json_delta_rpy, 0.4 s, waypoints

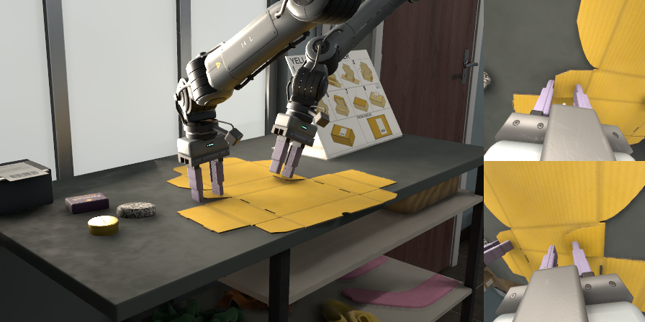R 293 67 30, -1 39 -92, 2 -92 -39, 32. L 285 277 18, 0 -10 -99, 3 -99 10, 40. Base. Camera -664 906 384, 77 -58 -25, -60 -80 1

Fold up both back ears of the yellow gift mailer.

{"right": {"position": {"x": -0.9, "y": -0.4, "z": -4.3}}, "left": {"position": {"x": 0.8, "y": -34.1, "z": 41.7}, "rotation": {"roll": -7.4, "pitch": -0.1, "yaw": -0.3}, "grip": 0.34}}
